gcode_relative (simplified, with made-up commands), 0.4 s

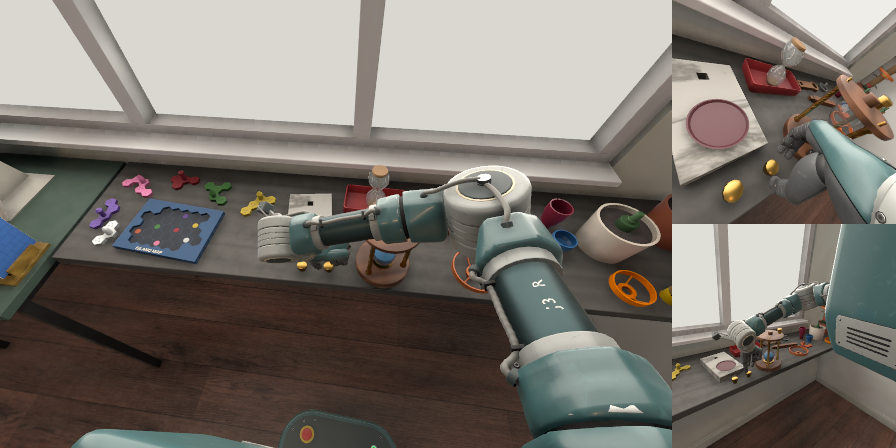R 466 94 54, 0 -1 -100, 70 -71 1, 34, tips 15 23 124, 24 71 125, 6 71 125, -10 40 66, -21 39 59. Base. Camera 127 12 661, 59 11 -80, 18 -98 0

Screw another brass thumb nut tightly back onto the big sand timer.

G91 G1 X-0.3 Y-1.2 Z-0.8
